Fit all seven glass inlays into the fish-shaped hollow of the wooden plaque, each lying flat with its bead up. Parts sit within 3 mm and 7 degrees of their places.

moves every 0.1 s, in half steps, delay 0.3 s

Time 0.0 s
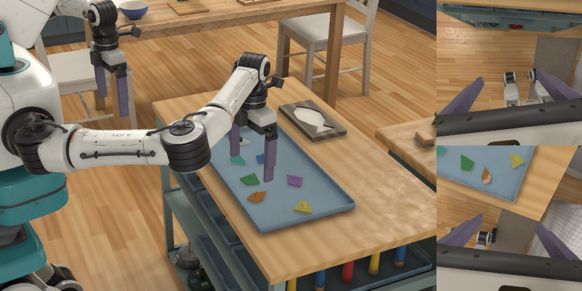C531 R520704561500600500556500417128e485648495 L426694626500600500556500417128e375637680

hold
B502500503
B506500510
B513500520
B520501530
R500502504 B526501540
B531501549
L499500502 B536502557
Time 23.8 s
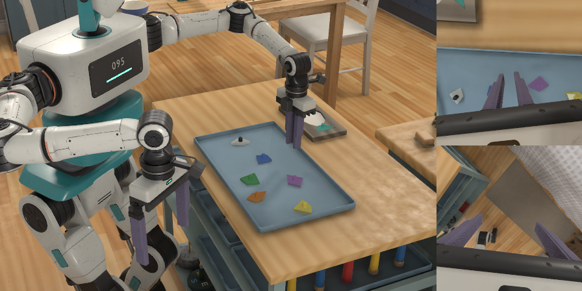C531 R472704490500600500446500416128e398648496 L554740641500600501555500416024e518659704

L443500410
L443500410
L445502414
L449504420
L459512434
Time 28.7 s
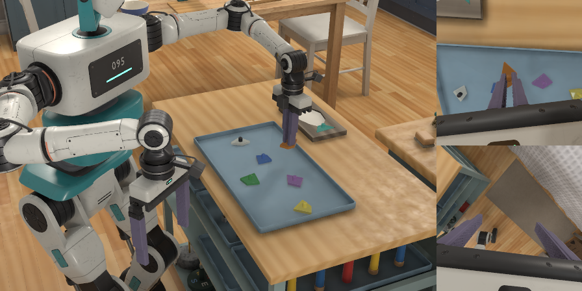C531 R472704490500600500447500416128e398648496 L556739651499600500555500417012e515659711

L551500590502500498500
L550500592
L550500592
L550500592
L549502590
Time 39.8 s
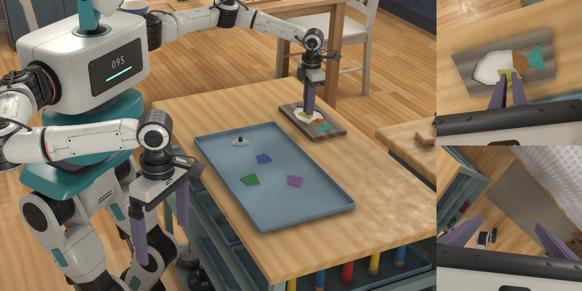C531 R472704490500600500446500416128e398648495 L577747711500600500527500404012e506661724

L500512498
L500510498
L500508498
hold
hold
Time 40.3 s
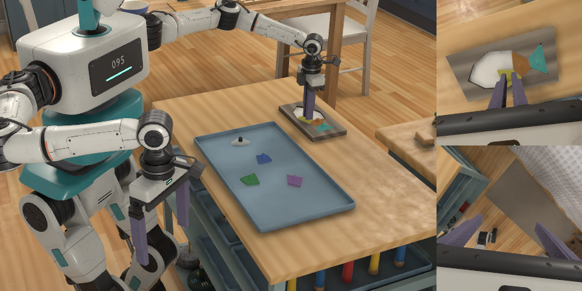C531 R472704490500600500446500416128e398648495 L577751711500600500527500404012e506662723

hold
hold
L500500498498500500512
hold
L500500498500500500500
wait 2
L500500502
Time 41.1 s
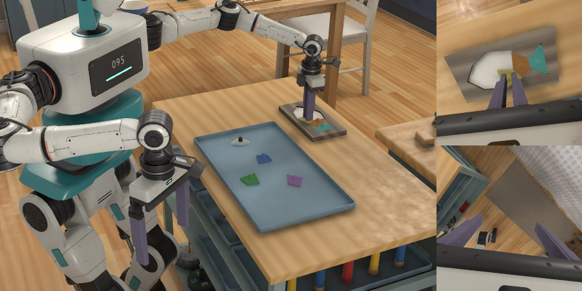C531 R472704490500600500447500416128e398648495 L577752710500600500527500404016e507662723

L500488502
L500468500
L497452482500494500500
L488448453500484500500
L483460429500476500500
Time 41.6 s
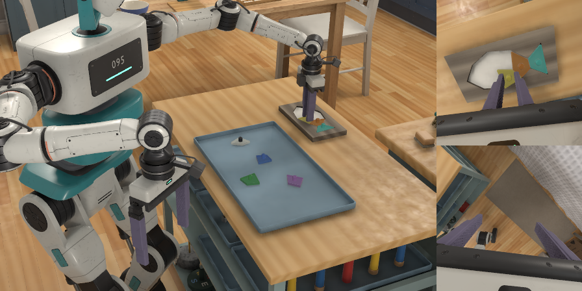C531 R472704490500600500446500416128e398648495 L577751710500600500527500404024e506662723

L479478411500470500500
L478492403500466502500
L478498403500466502500e521494479
L478500407498464500500e523492477
L480500409498464500500
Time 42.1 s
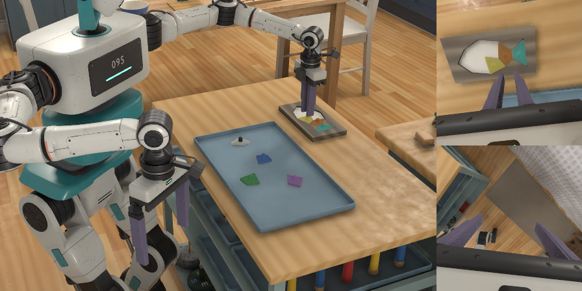C531 R472704490500600500446500416128e398648495 L574740696501600500542500409024e505659725

L479500413500464502500
L479500413500464500500
L479500415498464500500
L481500415498464500500
L481502413498464500500
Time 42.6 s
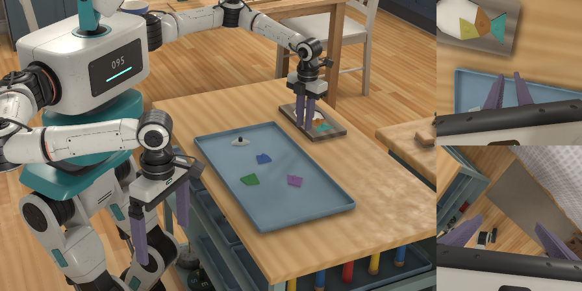C531 R472704490500600500446500416128e398648495 L568740671500600501570501428024e511658717

L479502411500464500500e526496451
L478500409500464500500e528494443
L478498403500466500500e524498437
L478502405498468500500e523502435
L479504411498472500500e518500437
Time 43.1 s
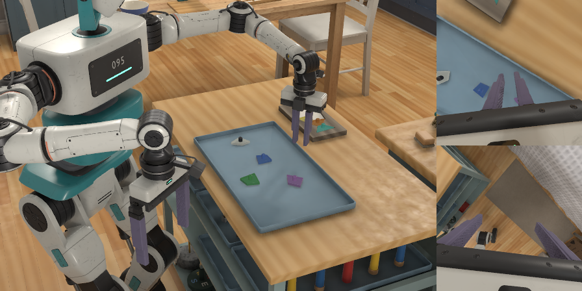C531 R472704490500600500446500416128e398648495 L563740647500600500590500456024e518658706

L483510427498476500500
L488522449500482500500
L495522472500490500500
L498512488
hold
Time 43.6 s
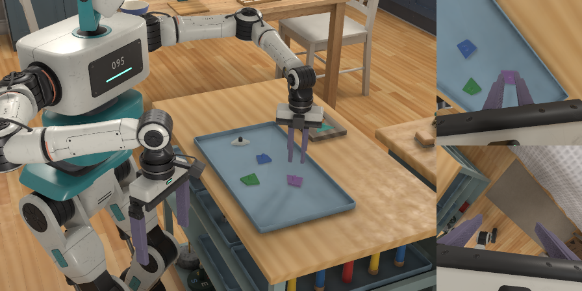C531 R472704490500600500446500416128e398648495 L557741623500600500598500483024e523658689

hold
L500520500
L500540500
L498546500
L500538500
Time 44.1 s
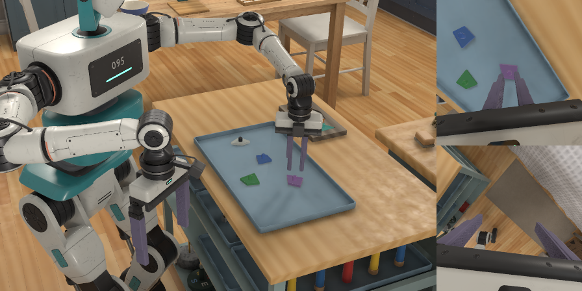C531 R472704490500600500447500416128e398648495 L556744620500600500599500487024e524660685

L500522500
hold
hold
hold
L500500500500500500476
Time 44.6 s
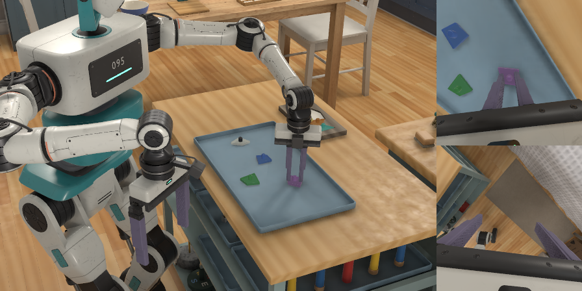C531 R472704490500600500446500416128e398648495 L556753619500600500599500487024e524664683

hold
hold
hold
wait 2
L500496500
L500476500
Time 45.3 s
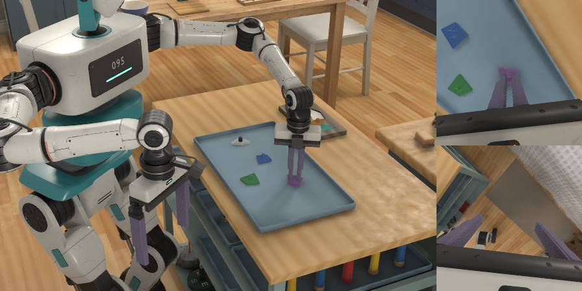C531 R472704490500600500446500416128e398648495 L556753619500600500599500487012e524664683

L502454504
L509440528500508500500
L518440555500516500500
L525458579500522500500
L530480595500526502500
L532494603500528502500
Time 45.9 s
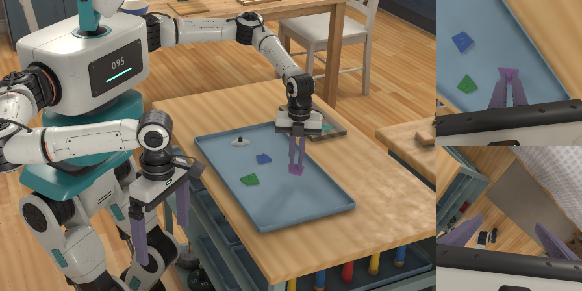C531 R472704490500600500446500416128e398648495 L557743623500600500598500483012e524661687

L532500603500530500500
L530502603502534500500
L532500603502534500500
L532500601500534500500e478496543
L532500601500536500500e481496537
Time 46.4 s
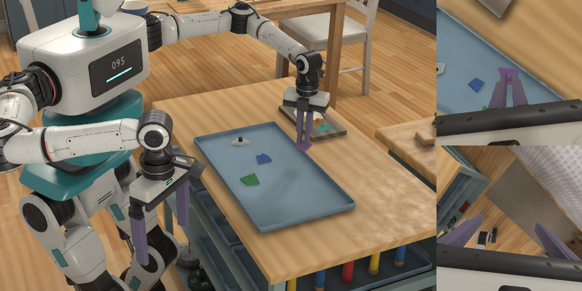C531 R472704490500600500446500416128e398648495 L566739653500600500589500455012e517659708

L534500603502536498500e481498531
L532500603502534498500
L532500603500534500500
L532500603500534500500
L532500603502530500500
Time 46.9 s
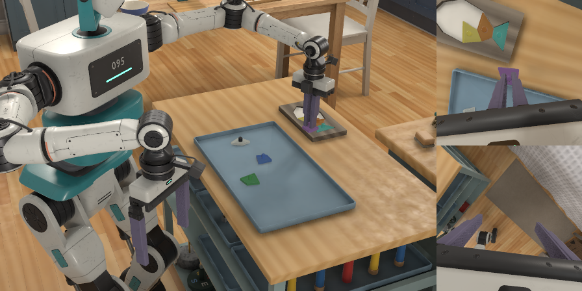C531 R472704490500600500446500416128e398648495 L575739678500600500572500431012e512659716

L532502599502528498500
L530506591502524498500
L527512581502520500500
L518524555502512500500
L509534528502506498500
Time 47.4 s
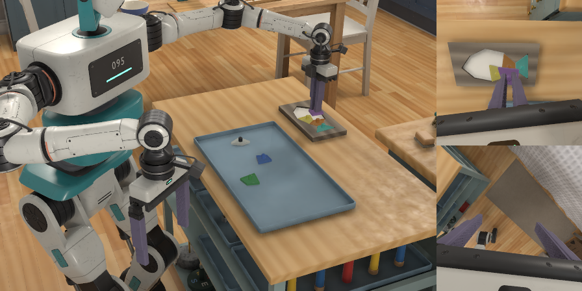C531 R472704490500600500446500416128e398648495 L583740706500600499550499413012e510660719

L506524512
L502508502
hold
L500500500
hold
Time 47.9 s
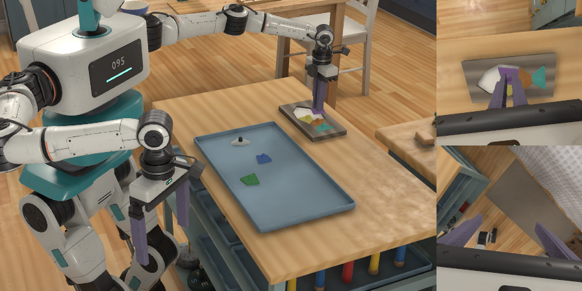C531 R472704490500600500446500416128e398648495 L587745716500600500543500410012e513663715

hold
L500508500
L500516500
L500518500
L500516500
L500516500
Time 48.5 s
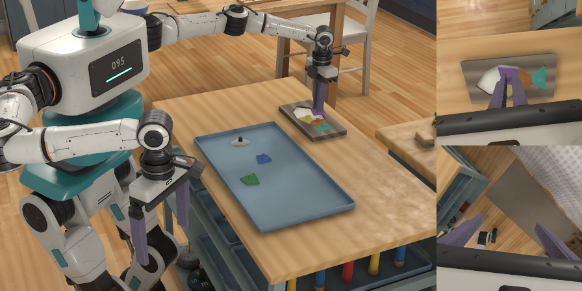C531 R472704490500600500446500416128e398648495 L587747716500600500543500410012e513664714

L500514500
L500510498
L502508496
hold
hold
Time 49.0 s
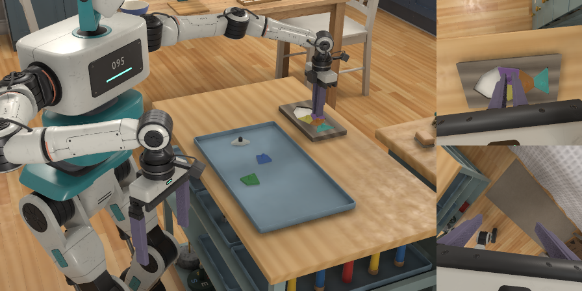C531 R472704490500600500447500416128e398648495 L586751716500600500543500410012e513666713

hold
L500502500500500500512
hold
hold
hold
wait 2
